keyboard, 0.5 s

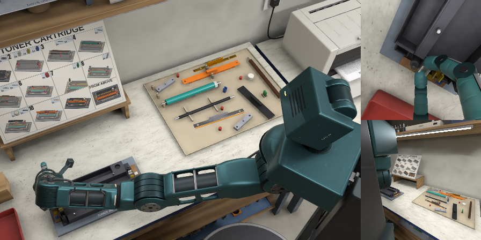R -363 1198 565, -5 99 11, 46 12 -88, 83, tips 0 -122 127, 12 7 153, -12 7 152. Base. Camera 1252, 2 80 60, 100 -3 0

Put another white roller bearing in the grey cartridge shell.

> d1 index 4 2 2 middle -5 2 3
